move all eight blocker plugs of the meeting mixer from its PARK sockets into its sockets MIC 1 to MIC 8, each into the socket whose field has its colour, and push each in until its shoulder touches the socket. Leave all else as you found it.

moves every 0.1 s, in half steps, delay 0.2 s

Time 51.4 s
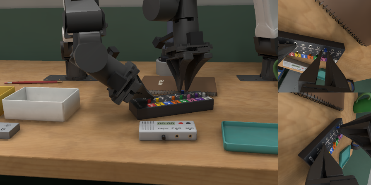C518 R511562423577563510562422505000 L527559430504597478593505536016

L510516508504498493485
hold
hold
hold
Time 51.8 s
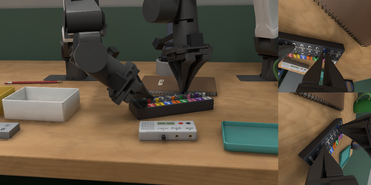C518 R511562423577563510562422505000 L527560430504598478593504537006

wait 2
L502492499498498499500
L496466491493500506500
L485438483489500511500
L476416479484500517500
L479412483486500516500
L483418484489500511500
L483442474493502506500
L480478462499502498500
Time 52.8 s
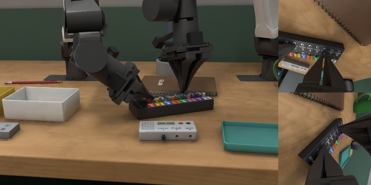C518 R511562423577562510562422505000 L527558430504597478593504537006

L470510450506502492500
L457528439510502491500
L456532443509502494500
L465522460
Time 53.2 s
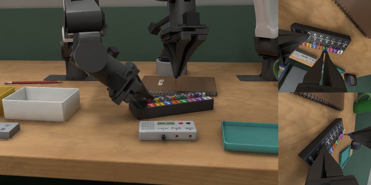C518 R511562423577562510562422505000 L523549425499597474593510536006

L482512480
L496510491505502497500
L503516497507502494500
L508524498
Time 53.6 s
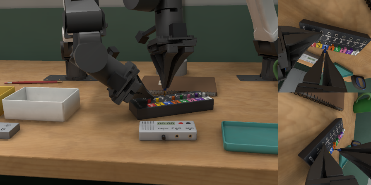C518 R511562423577562510562422505000 L516553417501597476593508537006

L506524498
hold
hold
hold
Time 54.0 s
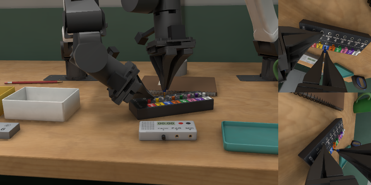C518 R511562423577562510562422505000 L516554416502597477593507536006

L502506501504508499500
L501500504504512499500
L501498504
hold
L498500501
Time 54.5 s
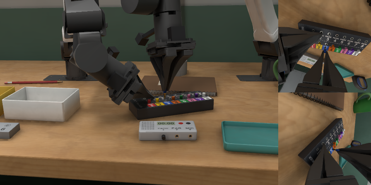C518 R511562423577562510562422505000 L517554416502597477593506535006

hold
hold
L498510499502498499500
L500522500503496497500
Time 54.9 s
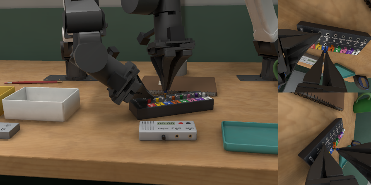C518 R511562423577562510562422505000 L517554417502597478594506532006

L500532500505494495500
L502540499506496492500
L508556506506496490500
L514566513505498488500
L522570519507500486500
L529580523510500483500
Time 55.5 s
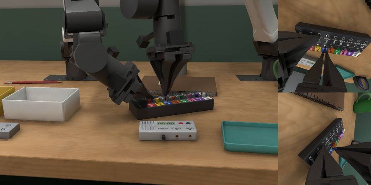C518 R511562423577562510562422505000 L517557417504598479594504533006

L533576524511500480500
L534578526
L534576526513498478500
hold
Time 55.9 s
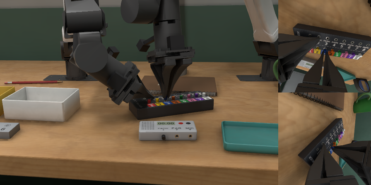C518 R511562423577562510562422505000 L516559417503598478594505533006

hold
R436614515497496552500 L520542513509500487500
R448582508497498542500 L509518502505500495510
R464558503497500530500 L506512498503500497500
R478534504497500519500
R493512504498500509500
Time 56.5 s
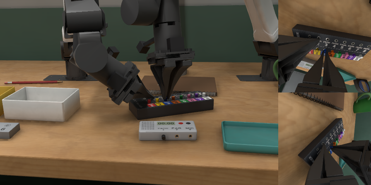C518 R511562423577562510562422505000 L517560417503598478594505533012

R503488505500500500500 L504504501
R501464512501496498500 L505478503499502498500
R494438518501494496500 L512450505499504498500
R472416520501494498500 L530432511501504498500
R452396513497496497540 L545418515501502498537
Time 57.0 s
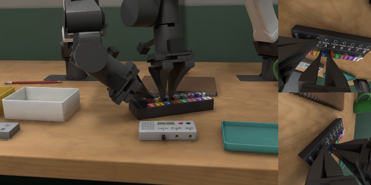C518 R511560424578561511561421504000 L517560417504598479594504533016

R434384501495498495540 L552398517500502500500
R422386496493502496540 L550384516498500507540
R428400494495502495540 L540390512496500509536
R444416498495502495535 L527404509
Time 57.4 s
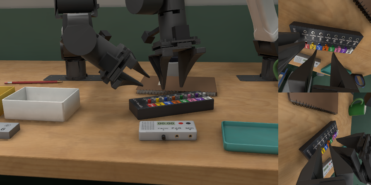C518 R505549424578562511561421505032 L521552419505598480594502533050

R466436505495498495500 L514430507498502507500
hold
hold
hold
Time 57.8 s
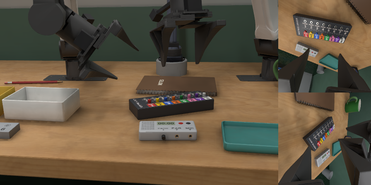C518 R496540422578562508561421505075 L525540419502597477594506533075

hold
R501476498
hold
hold
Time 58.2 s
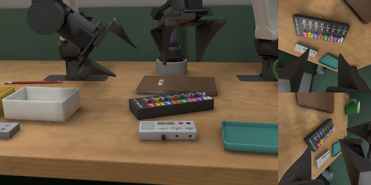C518 R496540424578562510561421505075 L526540420503598478594505533075

hold
hold
hold
hold
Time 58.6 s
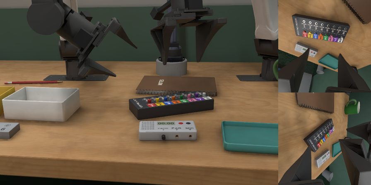C518 R496540424578562510561421505075 L526540420503598479594505533075

hold
hold
hold
hold
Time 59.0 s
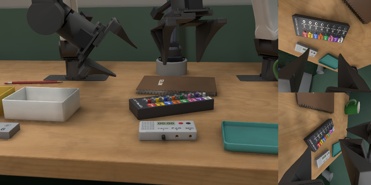C518 R496540424578562510561421505075 L526540420503598479594505533075

done
